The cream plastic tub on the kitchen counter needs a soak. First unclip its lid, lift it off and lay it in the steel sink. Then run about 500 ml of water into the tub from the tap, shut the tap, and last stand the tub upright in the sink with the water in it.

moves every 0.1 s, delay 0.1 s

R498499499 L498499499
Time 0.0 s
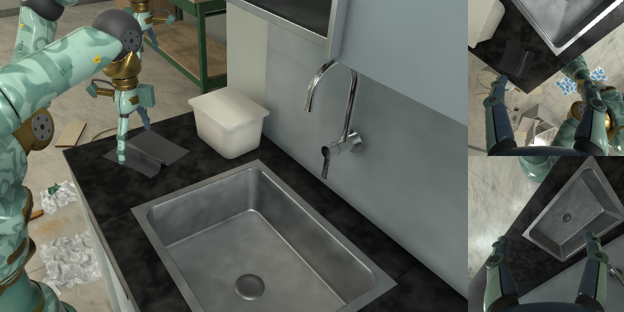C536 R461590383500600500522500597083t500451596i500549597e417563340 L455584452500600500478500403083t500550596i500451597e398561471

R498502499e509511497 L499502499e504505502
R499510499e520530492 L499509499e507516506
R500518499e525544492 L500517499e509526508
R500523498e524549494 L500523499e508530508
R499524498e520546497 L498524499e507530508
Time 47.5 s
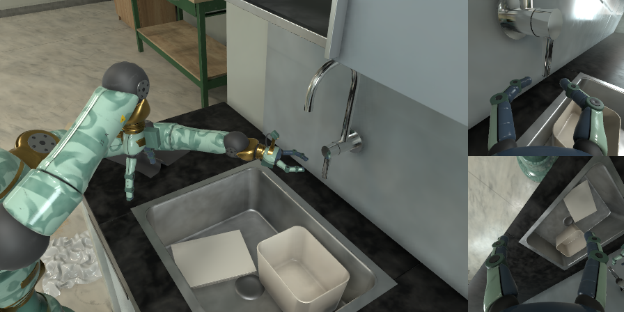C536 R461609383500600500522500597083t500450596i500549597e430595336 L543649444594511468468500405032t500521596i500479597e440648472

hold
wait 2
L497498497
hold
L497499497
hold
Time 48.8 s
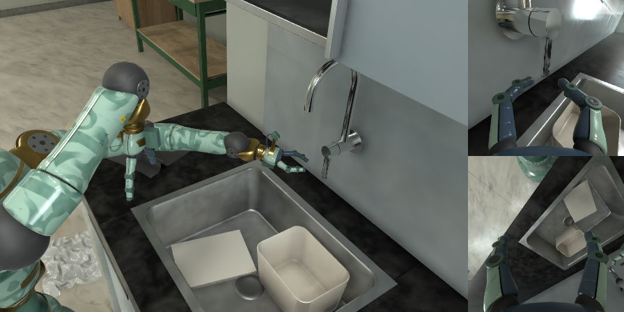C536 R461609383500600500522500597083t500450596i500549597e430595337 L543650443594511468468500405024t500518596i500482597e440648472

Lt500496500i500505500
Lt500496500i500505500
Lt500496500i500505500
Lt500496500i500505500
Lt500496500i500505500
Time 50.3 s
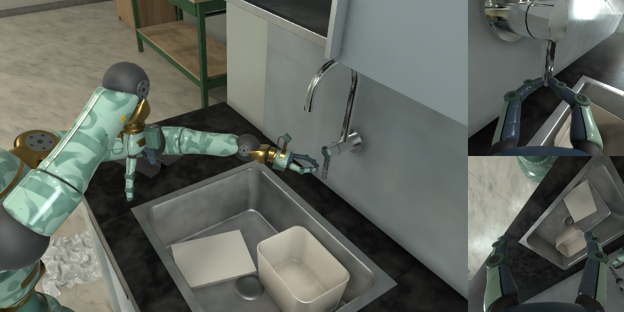C536 R461609383500600500522500597083t500450596i500549597e430595337 L551650441594510468468500405003t500507596i500493596e448648462

L503500496
L501499496498500501500
L501499494495500502500
L503499492493499502500
L503498491491499503500t500499500
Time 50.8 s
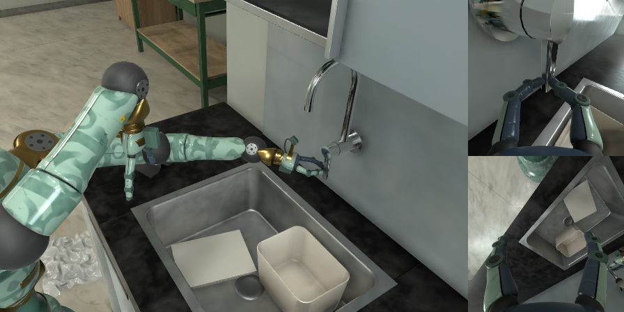C536 R461609383500600500522500597083t500450596i500549597e430595337 L554651439594510467468495405004t500508597i500492597e450648458

L503497490489499504500i500501501
L504497489487498504500
L504496489487498504500i500502500
L503496490488499504500i500503499
L502496492490499503500t500498499
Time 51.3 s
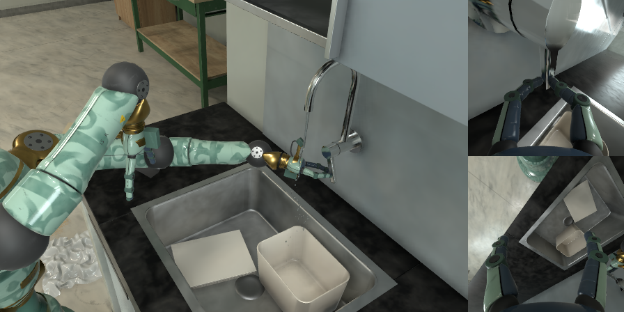C536 R461609383500600500522500597083t500450596i500549597e430595337 L557650435594510468471473408005t500508597i500492598e453647452

L501496494494499502500
L500497496497499502500
Li500504499
Li500504498
L498498499t500497499
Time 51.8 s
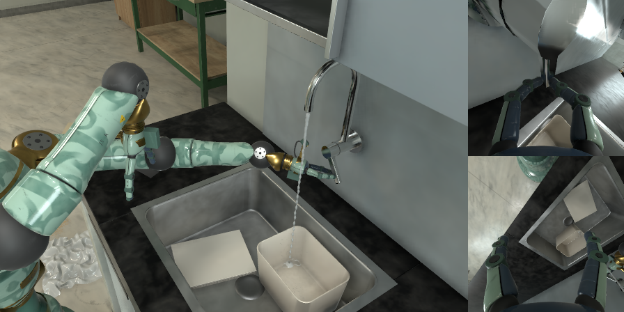C536 R461609383500600500522500597083t500450596i500549597e430595337 L558649433594511468473464411005t500508596i500492598e454646451

Lt500496500
Li500505498
Lt500497499i500503498
Lt500508499i500494498
L499499500t500510499i500492498
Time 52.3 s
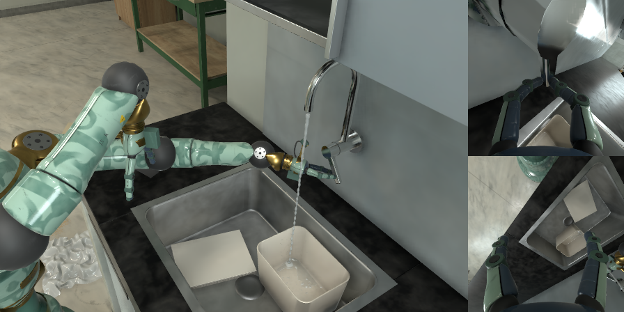C536 R461609383500600500522500597083t500450596i500549597e430595337 L558649433594511468473464411006t500509597i500492597e454646451

L499499501t500510500i500491500
L497499501t500505500i500494501
L496498501t500501500
L497499501
hold
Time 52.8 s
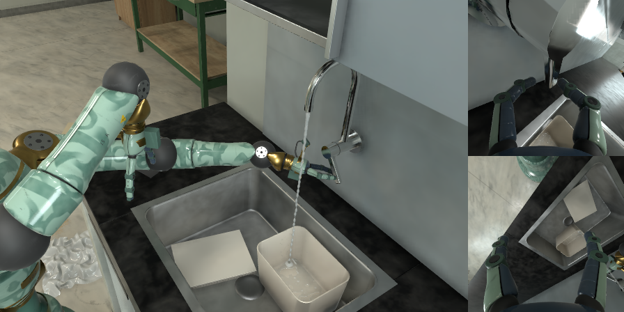C536 R461609383500600500522500597083t500450596i500549597e430595337 L559650434594511468473464411024t500518596i500483596e454646450

L497499500
L498497499
L499495495
L500493493t500499500
L501493493
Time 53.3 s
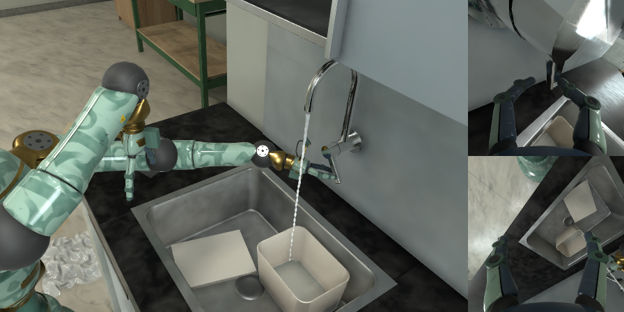C536 R461609383500600500522500597083t500450596i500549597e430595337 L560649433594511468473464411024t500518596i500483596e455645447

L500495494
hold
hold
hold
hold
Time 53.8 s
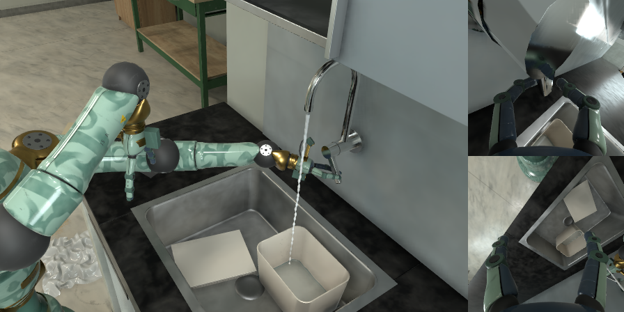C536 R461609383500600500522500597083t500450596i500549597e430595337 L561648432594511468473464411023t500518596i500483596e456644445

hold
L495498499
hold
L495498499
hold
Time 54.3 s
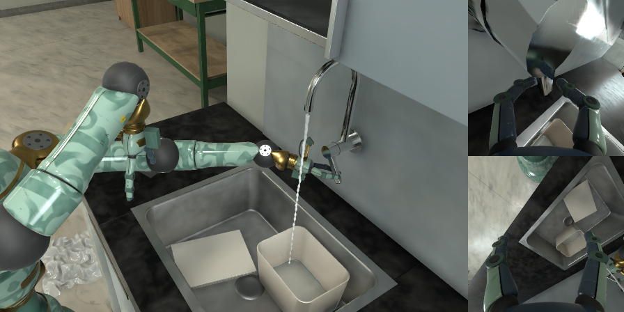C536 R461609383500600500522500597083t500450596i500549597e430595337 L561648432594511468473464411023t500518596i500483596e456644446

hold
hold
Lt500496500i500504500
Lt500495500
Li500504500
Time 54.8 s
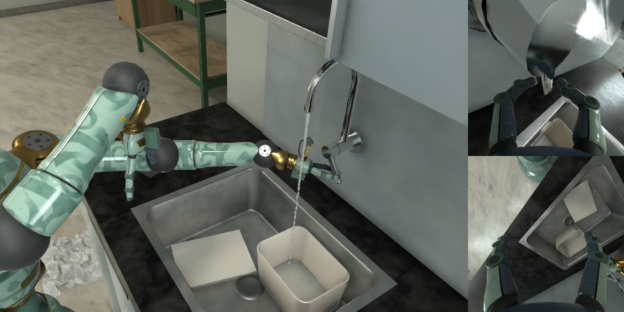C536 R461609383500600500522500597083t500450596i500549597e430595337 L560648432594511468473464411020t500516596i500484596e456644446

Lt500495500i500504500
Lt500501500i500504500
Lt500501500i500504500
Lt500496499i500504499
Lt500490497i500511496
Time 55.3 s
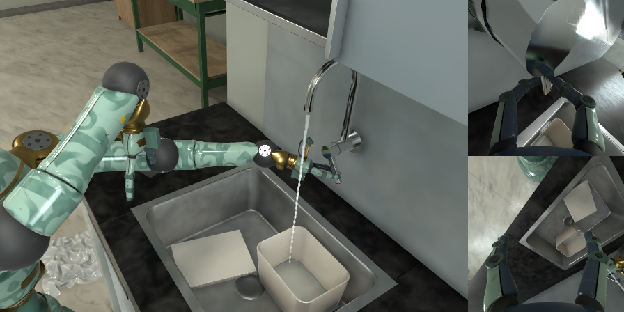C536 R461609383500600500522500597083t500450596i500549597e430595337 L560648432594511468473464411015t500515597i500488597e456644446

Lt500489496i500512494
Lt500489496i500513494
Lt500489496i500516493
Lt500487494i500518491
Lt500486493i500520489
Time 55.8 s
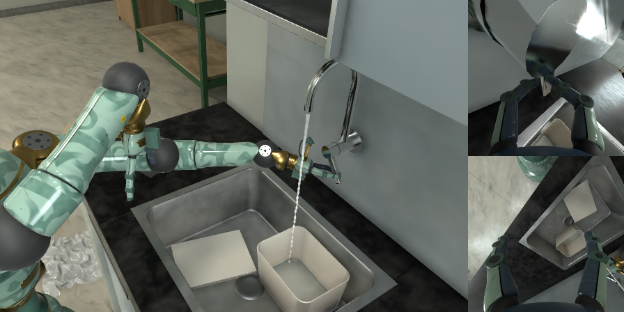C536 R461609383500600500522500597083t500450596i500549597e430595337 L561648432594511468473464411009t500510596i500490596e456644446

Lt500485492i500522487
Lt500485492i500524485
Lt500485492i500525484
Li500525483
Li500525483
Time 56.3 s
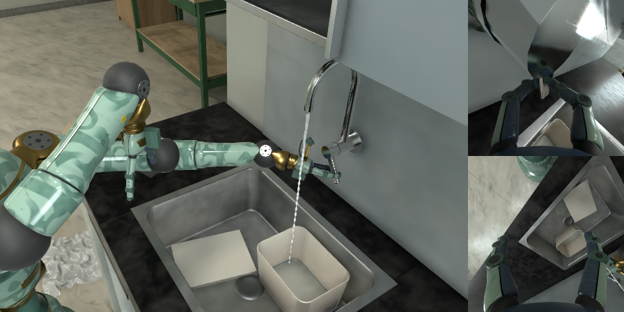C536 R461609383500600500522500597083t500450596i500549597e430595336 L561648432594511468474464411003t500506595i500492596e456644446

hold
hold
hold
hold
hold
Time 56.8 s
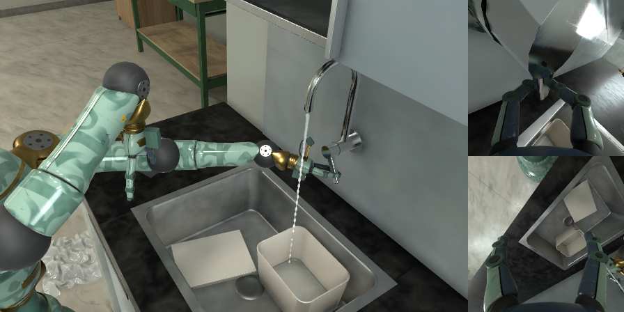C536 R461609383500600500522500597083t500450596i500549597e430595336 L561648432594511468474464410002t500505594i500492596e456644446

hold
hold
hold
hold
hold
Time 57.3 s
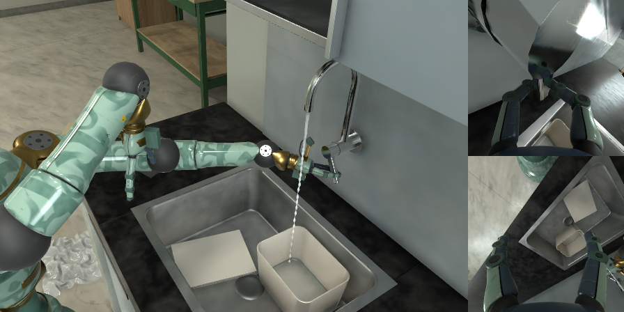C536 R461609383500600500522500597083t500450596i500549597e430595336 L561648432594511468474464410002t500505594i500492596e456644446

hold
hold
hold
Lt500488494i500525482
hold
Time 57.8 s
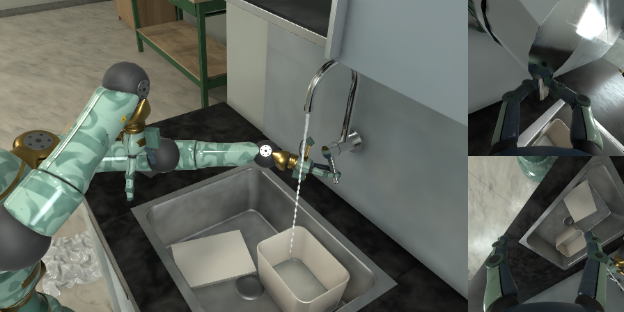C536 R461609383500600500522500597083t500450596i500549597e430595336 L561648432594511468474464410002t500505594i500492596e456644446

hold
hold
hold
hold
hold
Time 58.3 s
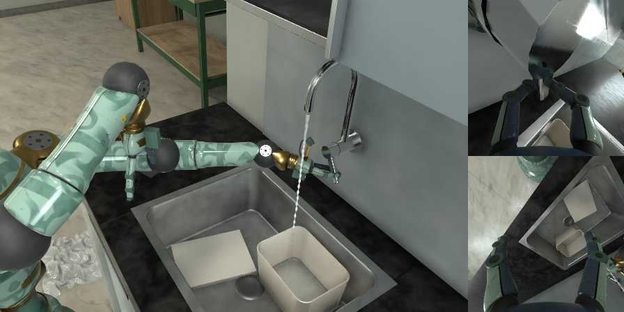C536 R461609383500600500522500597083t500450596i500549597e430595336 L561648432594511468474464410001t500505595i500493596e456644446

hold
hold
hold
hold
hold
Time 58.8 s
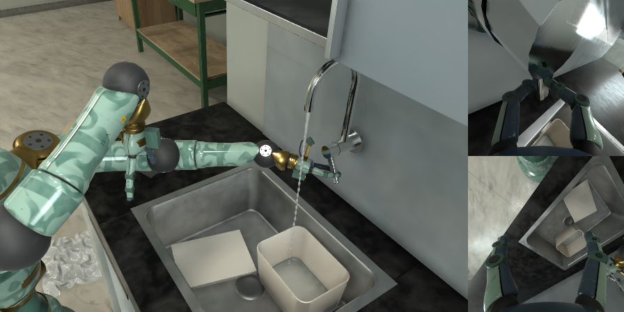C536 R461609383500600500522500597083t500450596i500549597e430595336 L561648432594511468474464410001t500505595i500493596e456644446

hold
hold
hold
hold
hold
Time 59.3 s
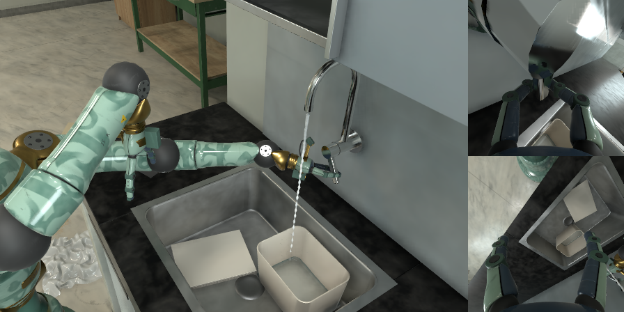C536 R461609383500600500522500597083t500450596i500549597e430595336 L561648432594511468474464410001t500505595i500493596e456644446

hold
hold
hold
hold
hold
